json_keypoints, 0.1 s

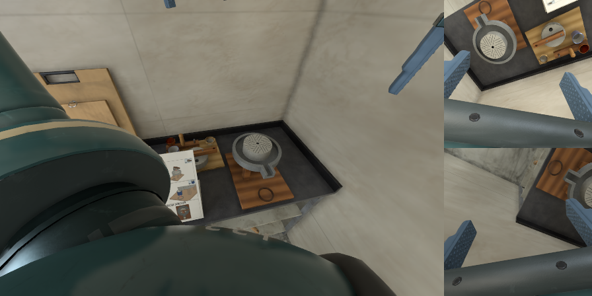R 411 -67 572, 0 0 -100, 0 100 0, 110. L 348 319 661, 10 -7 -99, -24 97 -9, 110. Base. Head 39 45. Camera 92 51 654, 55 45 -71, 63 -77 0
{"right": {"points": [411.0, -67.6, 691.6, 411.0, -132.5, 571.5, 411.0, -2.5, 571.6]}, "left": {"points": [336.0, 327.8, 779.7, 332.1, 382.3, 654.6, 363.2, 256.6, 666.5]}, "base": [0.0, 0.0, 0.000], "head": [0.687, 0.787]}

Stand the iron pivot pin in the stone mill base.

{"right": {"points": [410.9, -67.4, 691.4, 410.9, -132.4, 571.4, 411.0, -2.4, 571.4]}, "left": {"points": [328.2, 376.2, 773.5, 323.0, 424.1, 645.9, 368.5, 303.9, 665.0]}, "base": [0.0, -0.1, 0.000]}
